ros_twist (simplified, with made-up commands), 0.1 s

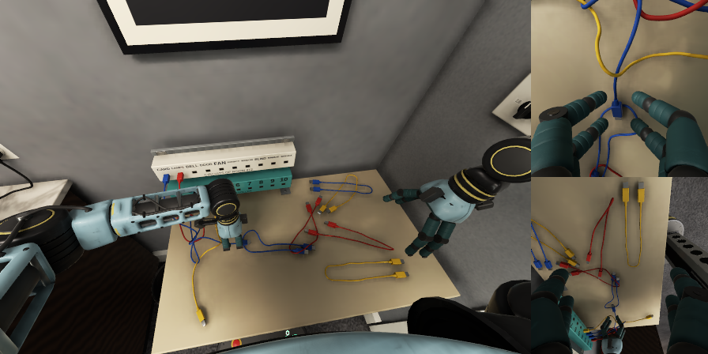R 282 -372 1021, 5 26 -97, -98 19 0, 112, tips 18 -66 131, 19 66 131, -19 66 131, -19 -66 131. L 393 41 843, -1 1 -100, 100 -2 -1, 27, tips 18 22 131, 19 -22 131, -19 -22 131, -19 22 131. Base. Camera 128 -15 1448, 63 -11 -77, -17 -99 0

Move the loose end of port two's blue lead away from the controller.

right_twist: {linear: {x: 0.000, y: 0.000, z: 0.000}, angular: {x: 0.00, y: 0.00, z: 0.00}}
right_gripper: {position: 0.112}
right_thumb: {thumb_x: 0.000, thumb_y: 0.000, thumb_z: 0.000}
right_index: {index_x: 0.000, index_y: 0.000, index_z: 0.000}
right_middle: {middle_x: 0.000, middle_y: 0.000, middle_z: 0.000}
right_ring: {ring_x: 0.000, ring_y: 0.000, ring_z: 0.000}
left_twist: {linear: {x: 0.000, y: 0.000, z: 0.000}, angular: {x: 0.00, y: 0.00, z: 0.00}}
left_gripper: {position: 0.028}
left_thumb: {thumb_x: 0.000, thumb_y: 0.000, thumb_z: 0.000}
left_index: {index_x: 0.000, index_y: 0.000, index_z: 0.000}
left_middle: {middle_x: 0.000, middle_y: 0.000, middle_z: 0.000}
left_ring: {ring_x: 0.000, ring_y: 0.000, ring_z: 0.000}
cmd_vel: {linear: {x: 0.000, y: 0.000}, angular: {z: 0.00}}
